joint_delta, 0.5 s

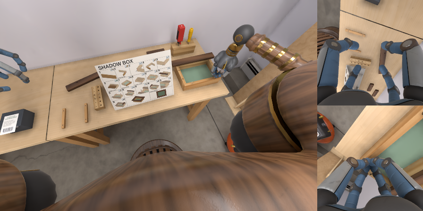R joints 92 76 -96 116 75 -91 25, 503 -532 99, 0 0 -100, 100 1 0, 0, tips 0 -9 178, 7 0 177, -1 9 179, -8 0 178. L joints 80 98 -85 104 99 -92 -92, 595 530 304, 0 0 -100, 46 89 0, 88, tips 0 54 179, 53 0 179, 0 -54 179, -54 0 179. Torso joints 322. Base. Camera 92 -15 744, 41 -11 -91, -26 -97 0

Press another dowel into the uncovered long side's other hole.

R499485482488481511494500t500505497i496500498m501491495r508500495 L497501500498501499500501i500500500m500500500r500500500 T499 B500500500
